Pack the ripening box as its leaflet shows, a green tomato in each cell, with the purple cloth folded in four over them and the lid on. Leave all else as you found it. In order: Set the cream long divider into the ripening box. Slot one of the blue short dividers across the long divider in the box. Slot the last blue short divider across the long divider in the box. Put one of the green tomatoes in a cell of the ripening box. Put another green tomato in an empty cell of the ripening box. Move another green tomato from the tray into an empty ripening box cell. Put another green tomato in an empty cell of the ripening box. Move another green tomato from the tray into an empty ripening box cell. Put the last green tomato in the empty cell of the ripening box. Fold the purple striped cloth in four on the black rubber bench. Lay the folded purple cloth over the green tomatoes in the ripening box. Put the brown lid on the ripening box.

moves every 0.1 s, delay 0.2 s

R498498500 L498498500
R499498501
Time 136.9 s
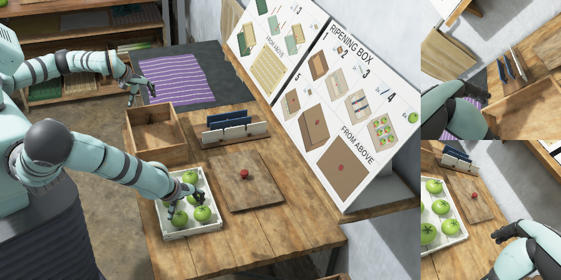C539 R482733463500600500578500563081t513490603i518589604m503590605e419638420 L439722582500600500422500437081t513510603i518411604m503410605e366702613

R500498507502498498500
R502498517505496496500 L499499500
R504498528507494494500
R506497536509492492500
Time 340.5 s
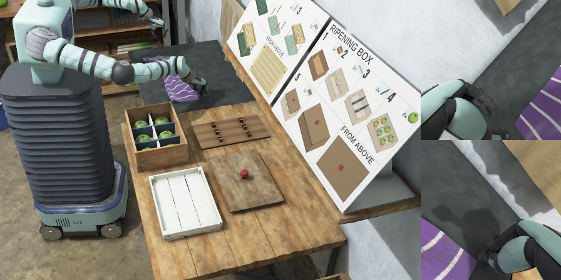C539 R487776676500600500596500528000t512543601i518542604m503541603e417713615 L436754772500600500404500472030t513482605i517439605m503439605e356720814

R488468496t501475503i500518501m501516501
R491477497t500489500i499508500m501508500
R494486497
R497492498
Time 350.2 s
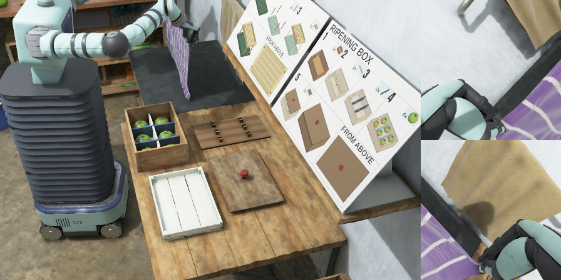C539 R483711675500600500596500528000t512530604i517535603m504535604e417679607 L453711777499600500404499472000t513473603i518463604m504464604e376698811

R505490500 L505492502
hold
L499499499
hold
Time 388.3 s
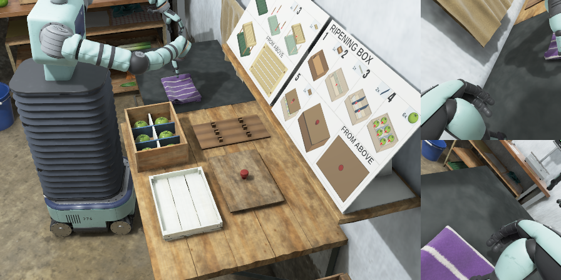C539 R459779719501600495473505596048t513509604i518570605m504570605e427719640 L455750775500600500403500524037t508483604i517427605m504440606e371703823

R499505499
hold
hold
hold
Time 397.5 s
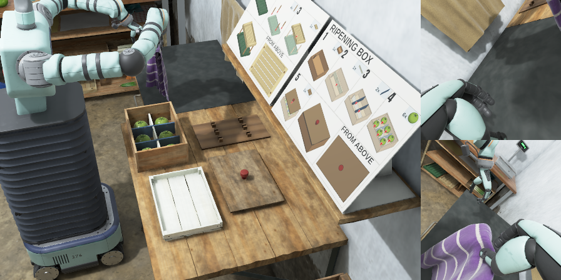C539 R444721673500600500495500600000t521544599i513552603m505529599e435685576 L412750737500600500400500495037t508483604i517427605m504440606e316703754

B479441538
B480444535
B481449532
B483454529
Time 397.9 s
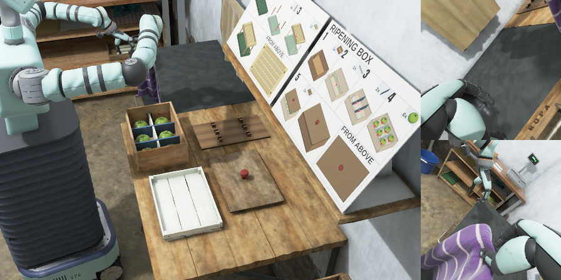C539 R437721658500600500483500599000t521544599i513552603m505528599e439685562 L398749717500600500401500483037t508483604i517427605m504440606e301703724

B485460525
B487467521
B490474517
B493482512
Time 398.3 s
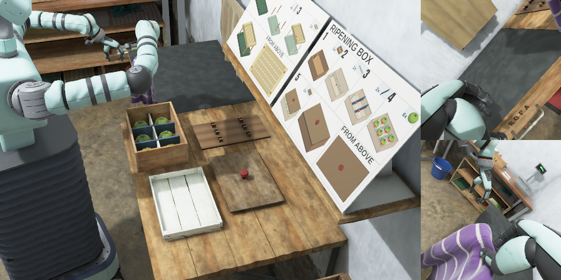C539 R434721647499600500475499597000t521544599i513552603m505528599e443685552 L389750702500600500403500475037t508483604i517427605m504440606e292703703

B496490507
hold
hold
hold
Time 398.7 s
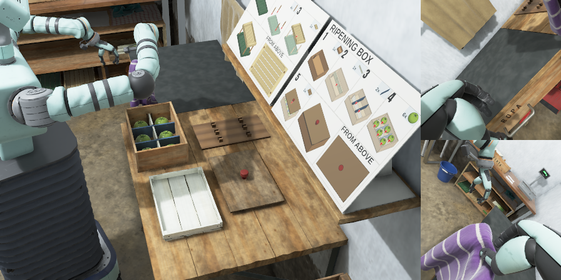C539 R433721643499600501472499596000t521544599i513552603m505528599e445685549 L386749697500600500404500472037t508483604i517427605m504440606e290703696

hold
hold
hold
hold
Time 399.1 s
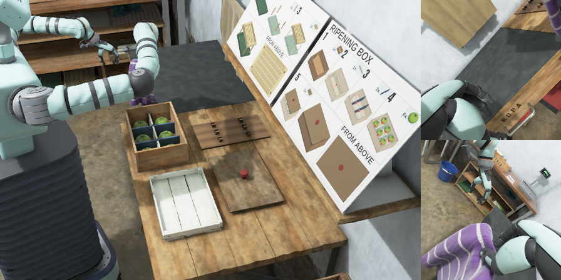C539 R432722644500600500472500596000t521544599i513552603m505528599e445685549 L386750698500600500404500472037t508483604i517427605m504440606e290703696

hold
hold
hold
hold
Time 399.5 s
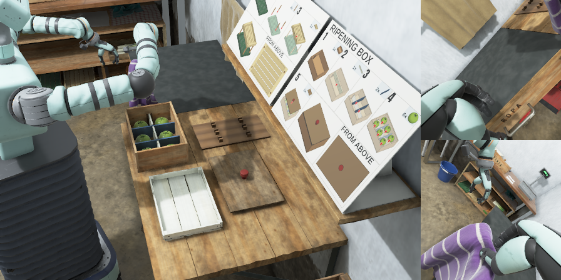C539 R432722644499600500472500596000t521544599i513552603m505528599e445685549 L386750698500600500404500472037t508483604i517427605m504440606e290703696

hold
hold
hold
hold
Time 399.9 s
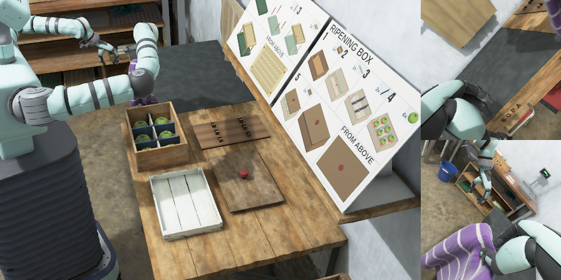C539 R432722643500600500472500596000t521544599i513552603m505528599e445685549 L386750698500600500404500472037t508483604i517427605m504440606e290703696

R503503487502500500500 L505498493500501500500
R506507475504500501500 L510498487500502500500
R509510465506500502500 L517497480500503500500
R511513459506501502500 L523497475500504500500
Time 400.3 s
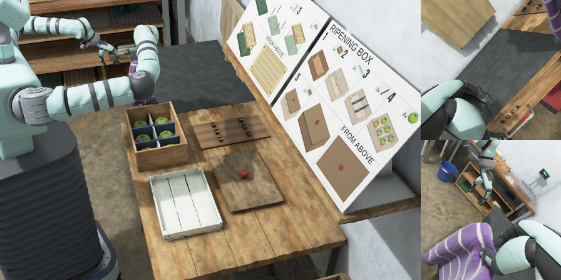C539 R433724639499600503472497596000t521544599i513552603m505528599e447687542 L388750696500600500404500473037t508483604i517427605m504440606e292705697

R511516458507501502500 L526497472501504500500
R511517459508500502500 L526497471500504500500
R511519459508499503500 L526497471500505500500
R510520460508500503500 L527497471500505499500
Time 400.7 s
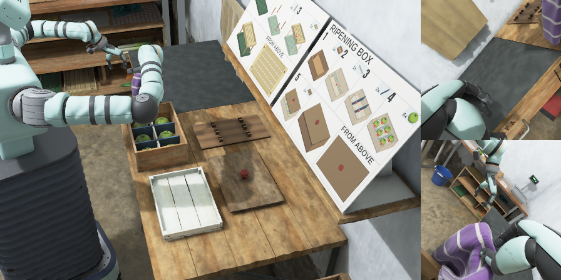C539 R439731621497599515473485595000t521544599i513552603m505528599e449695521 L399749684499600500402499479037t508483604i517427605m504440606e305710697

R510521461509500503500 L527497471500505499500
R510522462510500503500 L526497471500505500500
R510523462510500503500 L526497471500504500500
R510524462511499504500 L526497472500504499500
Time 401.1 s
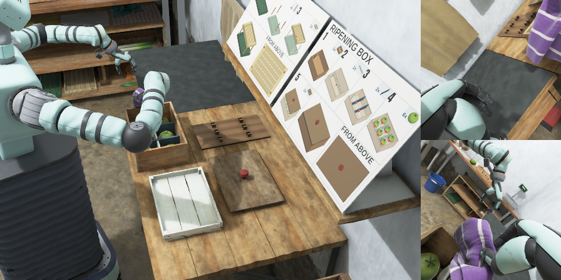C539 R443740605492595529474470592000t521544599i513552603m505528599e443705499 L412749671499600500401499487037t508483604i517427605m504440606e320715695

R510524462512499504500 L526497473500505499500
R510524463512500503500 L524497474500505500500
R509524464511500503500 L520498477500504500500
R508522467510500503500 L516498482500503499500
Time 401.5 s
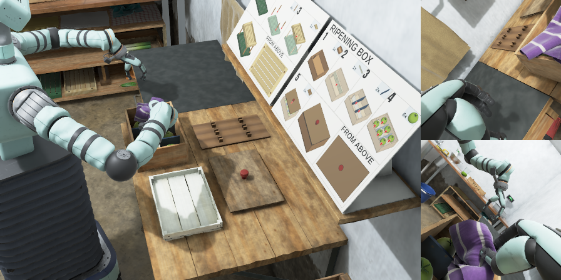C539 R448751589487588545476453585000t521544599i513552603m505528599e432717483 L423748659499600500400499493037t508483604i517427605m504440606e335717691

R506517475507500502500e479526491 L511498488
R503511484504500501500e485521497 L506498493
R500505493e493512500 L502498497
L500499499500501500500
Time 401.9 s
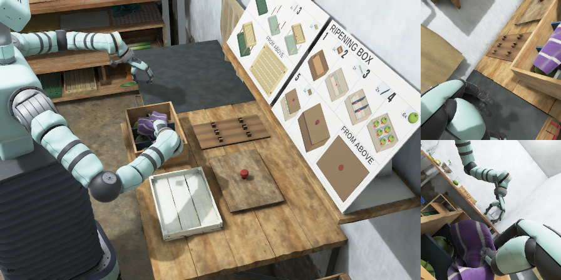C539 R451759577484582555478442579000t521545599i513552603m505528599e423728478 L429748653500600500400500496037t508483604i517427605m504440606e341717687

R499499500 L499499500
hold
L498498500
hold
R498498501 L498498501
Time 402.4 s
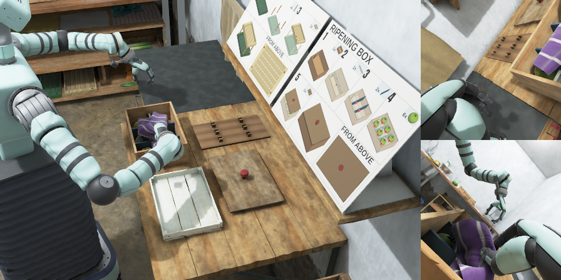C539 R451759577484582555478442579000t521545599i513552603m505528599e422729478 L430748653500600500400500497037t508483604i517427605m504440606e342717687

R498498502 L497498502
R498498502
hold
L499499500
hold
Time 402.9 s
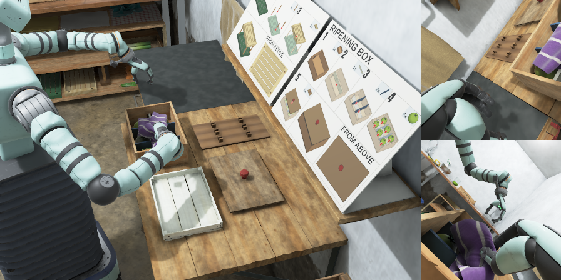C539 R451759577484582555478442579000t521545599i513552603m505528599e422729478 L429748653500600500400500497037t508483604i517427605m504440606e341717688

R498494503499499499500 L497497505500502500500
R496485509496496496500 L494494516499505500500
R494476516493493494500 L490491530499510499500
R493468521491491492500 L486489543500515499500
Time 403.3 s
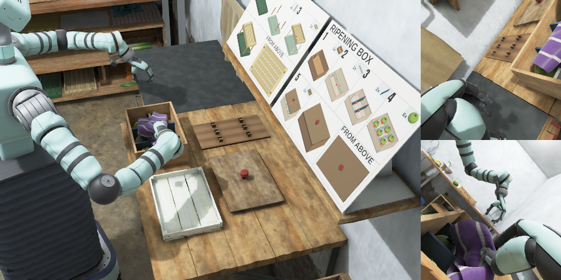C539 R450757579485584553474445580000t521545599i513552603m505528599e424726479 L428747656500600500400500501037t508483604i517427605m504440606e339717689

R492464524491489491500 L484488549500519500500e478494510
R491464525491488492500 L483486549500523500500e484494507
R491465525491489492500 L483487543500527500500e491493504
R491465526491488493500t497521485 L484488535500530500500e500493502
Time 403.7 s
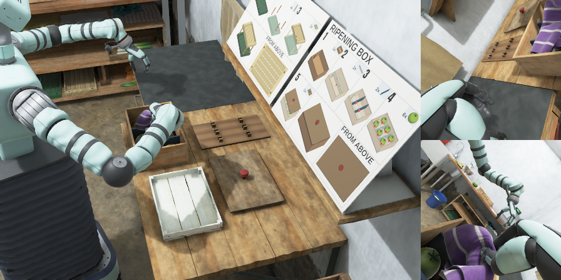C539 R448743589488592538456461580000t521545599i513552603m505528599e436715488 L422742676500600499404500529037t508483604i517427605m504440606e329713694

R491466527492487494500 L484489528500531500500e508493500
R491467528493487494500 L486490524501532500500
R490468529494487495500m500498499 L487491519501530500500
R489469529494487495500 L488492514500527500500
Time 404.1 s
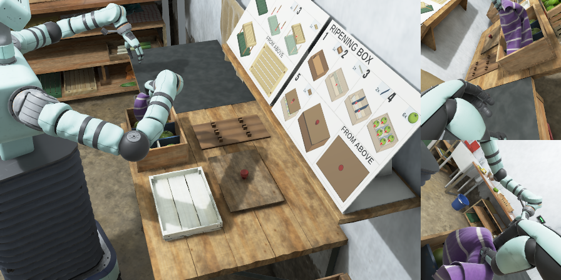C539 R444729600492597524438476574000t521545599i513552604m505527599e445705505 L416738690500600499427501569037t508483604i517427605m504440606e331710694

R490469529494488495500 L490493511500521500500
R490470530494488495500 L493495507501514500500
R488474532494488495500 L496497503501509500500
R488478534495489496500
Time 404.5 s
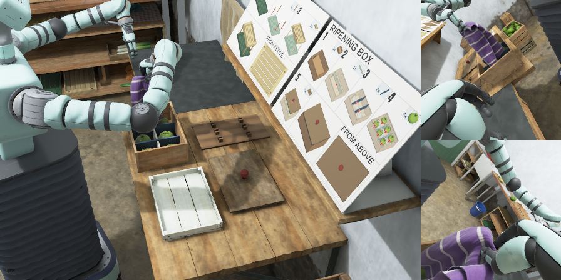C539 R441716614495599513423488562000t521545599i513552604m505527599e449694527 L412736696501600499453501588037t508483604i517427605m504440606e337706693

R488483536496491497500
R488488538496492498500
R488492539497493498500
R488495539498494498500t497520486
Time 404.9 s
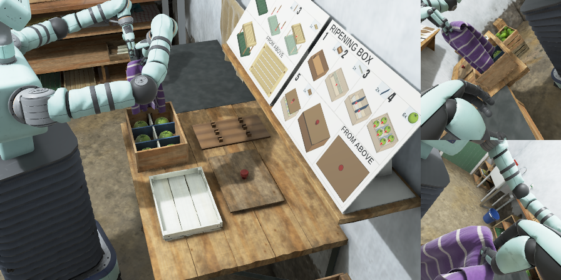C539 R436709630498600504414496550000t521546599i513552604m505527599e444686550 L412736697500600499456501590037t508483604i517427605m504440606e338706693

R488502535498494498500i504480491e471498551
R489512529499495499500e471510545
R493518521499497499500e474514533
R497519509e486513517
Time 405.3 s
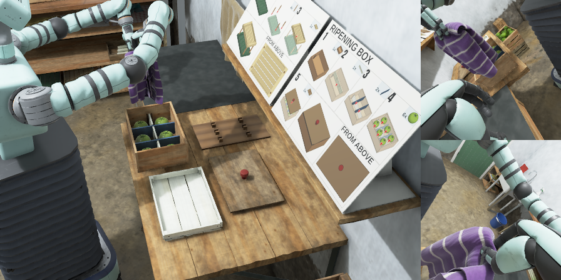C539 R431710646500600500409500542000t521546598i513552604m505527599e433684571 L412736697500600499456501590037t508483604i517427605m504440606e338706693

R499513500e497510505
R500505497501500500500
hold
hold
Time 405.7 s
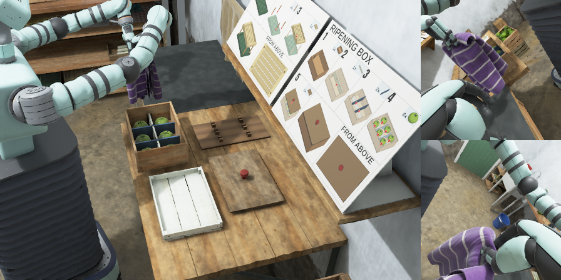C539 R430717649500600500409500541000t522546598i513552604m505527599e430689575 L412736696500600499456501590037t508483604i517427605m504440606e338706693

hold
hold
hold
R500499495 L500498497
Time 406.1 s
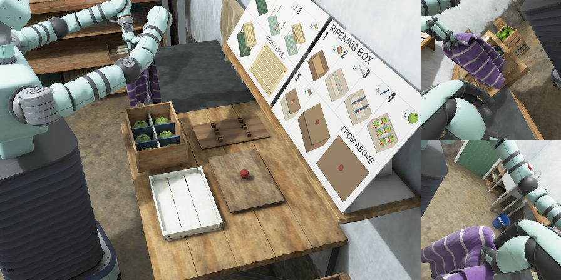C539 R430717649500600500409500541000t522546598i513552604m505527599e430689575 L412736697500600499456501590037t508483604i517427605m504440606e338706693

hold
L500499497
L500499498
hold
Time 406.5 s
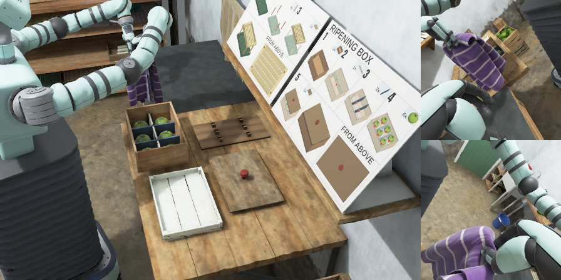C539 R431717648500600500409500541000t522546598i513552604m505527599e430689574 L412736696500600499456501590037t508483604i517427605m504440606e338706693

hold
hold
hold
hold
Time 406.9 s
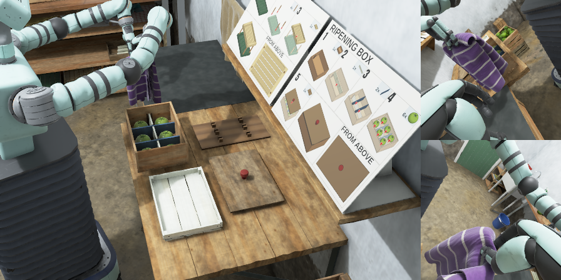C539 R430717648500600500409500541000t522546598i513552604m505527599e430689574 L412736696500600499456501590037t508483604i517427605m504440606e338706693

hold
B500501500
B503505500
R499498498 B509513500
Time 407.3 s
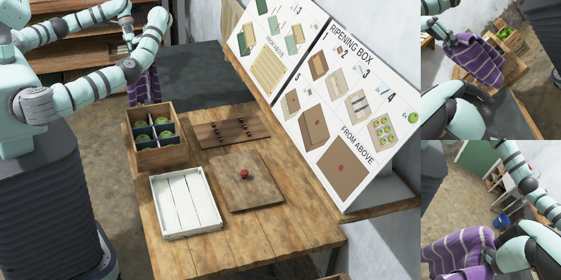C539 R430717648500600500409500541000t522546598i513552604m505527599e430689574 L412736696500600499456501590037t508483604i517427605m504440606e338706693

B515522500
B521530500
B526537500
B530543500
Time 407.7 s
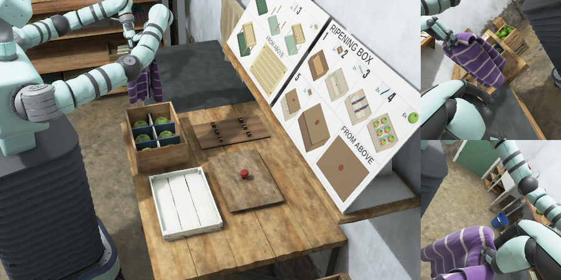C539 R431716658500600500409500541000t522546598i513552604m505527599e430689586 L412735706500600500456500590037t508483604i517427605m504440606e339706703

B533547500
B535551500
B537554500
B538555500
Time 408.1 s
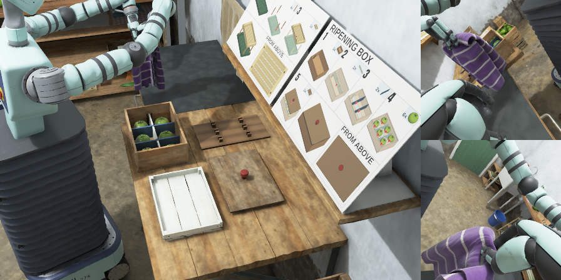C539 R432717684500600500409500541000t522546598i513552604m505527599e432689610 L413736732500600499456501590037t508483604i517427605m504440606e339706728

B537554500
B535551500
B533548500
B530544500
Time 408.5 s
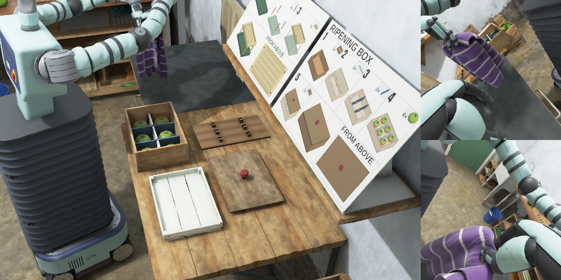C539 R433717714500600500409501541000t522546598i513552604m505527599e433689639 L414736762500600499456501590037t508483604i517427605m504440606e340706757

B526538500
B522531501
B516523501
B510514500
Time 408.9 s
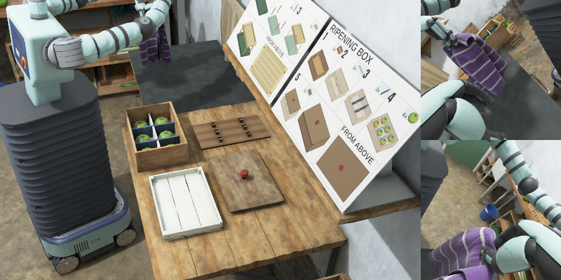C539 R434717735500600500409501541000t522546598i513552604m505527599e434689659 L415736782500600499456501590037t508483604i517427605m504440606e341706778

B504506499
hold
hold
hold
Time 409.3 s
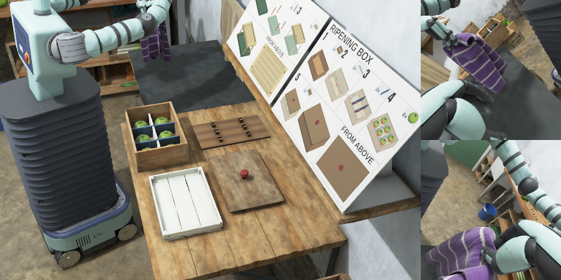C539 R434717739500600500409500541000t522546598i513552604m505527599e435689664 L415736786500600499456501590037t508483604i517427605m504440606e341706783

hold
hold
hold
hold
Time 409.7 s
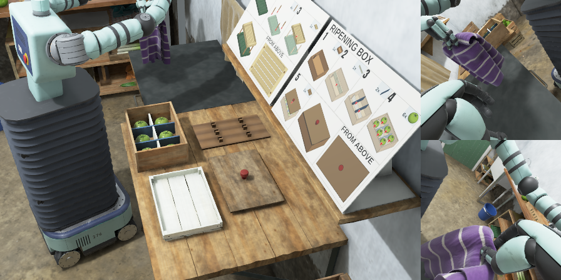C539 R434717739500600500409500541000t522546598i513552604m505527599e434689665 L415736787500600499456501590037t508483604i517427605m504440606e341706783

hold
hold
R502499487
R505500475
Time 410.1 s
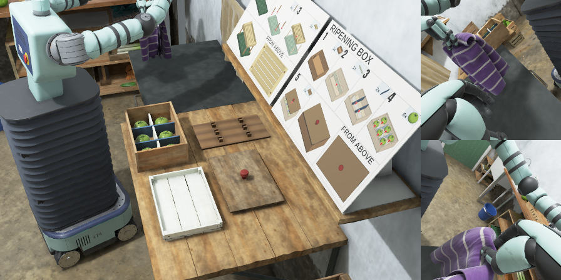C539 R434717738500600500409500541000t522546598i513552604m505527599e434689664 L415736786500600499456501590037t508483604i517427605m504440606e341706783

R509500465
R511500458
R511501456
R511501456
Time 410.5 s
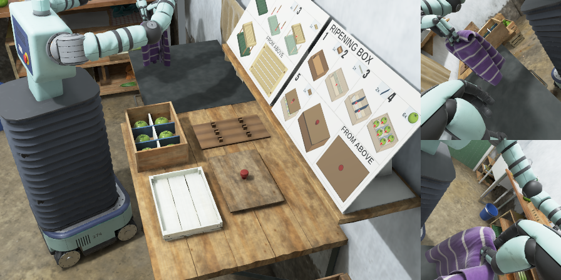C539 R438717725501600500409501541000t522546598i513552604m505527599e443694650 L415736786500600499456501590037t508483604i517427605m504440606e341706783

R511500457
R511500457
R511501457
R511501457
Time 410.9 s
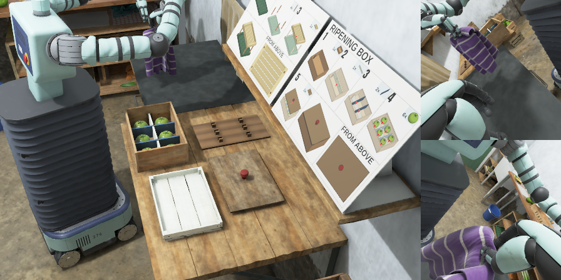C539 R443718706501600501409501541000t522546598i513552604m505527599e450697632 L415736786500600499456501590037t508483604i517427605m504440606e341706783

R511500457
R511501457
R510504459
R509509465
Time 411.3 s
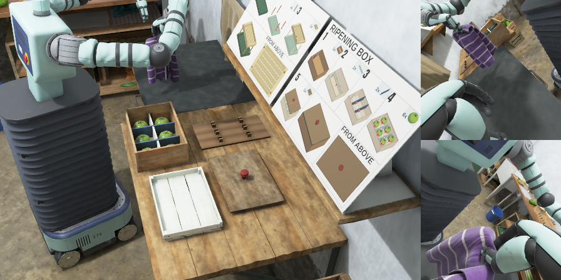C539 R448719688501600501409500541000t522546598i513552604m505527599e452698615 L415736786500600499456501590037t508483604i517427605m504440606e341706783

R504517484
R498524504
R494526515
R493524519500499500500
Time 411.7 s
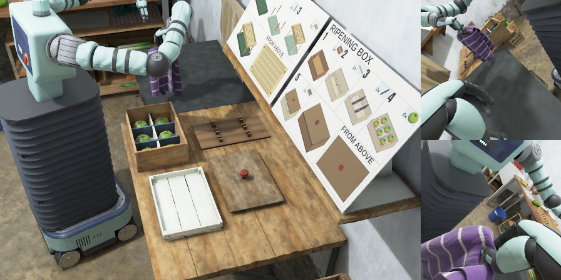C539 R450727681500600500409500541000t522546598i513552604m505527599e451703608 L415736786500600500456501590037t508483604i517427605m504440606e341706783

R493522520
R492521520
R492521521
R493521522
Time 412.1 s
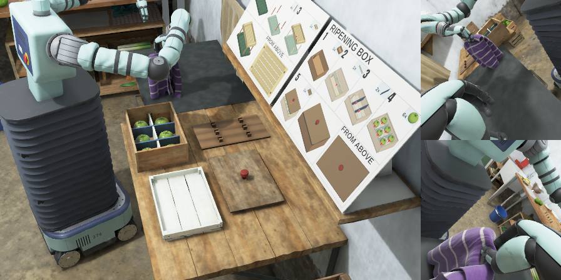C539 R447739691500600500408500540000t522546598i513552604m505527599e450710615 L415736786500600499456501590037t508483604i517427605m504440606e341706783

R493520522
R492520522
R492520522
R492519522
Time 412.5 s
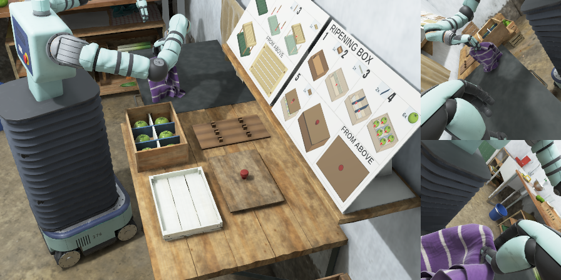C539 R444748700500600500408500540000t522546598i513552604m505527599e447716625 L415736786500600499456501590037t508483604i517427605m504440606e341706783

R492519522
R493519522
R493519522
R492519522
